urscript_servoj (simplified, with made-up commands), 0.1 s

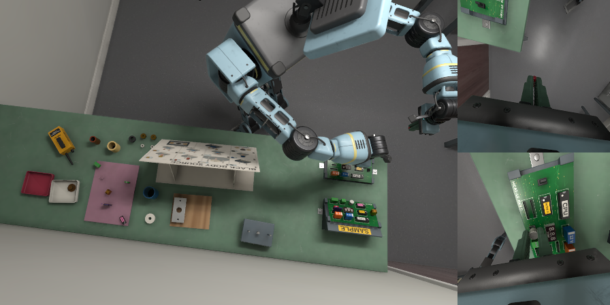R joints 108 0 -107 60 -82 75 14, 555 17 58, 0 0 -100, 70 -71 0, 17. L joints 111 34 -91 70 -88 91 -98, 602 253 160, 0 0 -100, -72 69 0, 5. Torso joints 464. Base. Camera 425 -571 1302, -18 14 -97, 62 78 0
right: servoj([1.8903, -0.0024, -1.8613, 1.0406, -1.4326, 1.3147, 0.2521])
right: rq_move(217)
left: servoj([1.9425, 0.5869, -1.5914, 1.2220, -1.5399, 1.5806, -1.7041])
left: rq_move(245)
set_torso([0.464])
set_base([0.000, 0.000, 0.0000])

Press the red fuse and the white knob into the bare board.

right: servoj([1.8864, -0.0003, -1.8625, 1.0438, -1.4358, 1.3093, 0.2485])
right: rq_move(254)
left: rq_move(254)
set_base([0.000, 0.000, -0.0002])
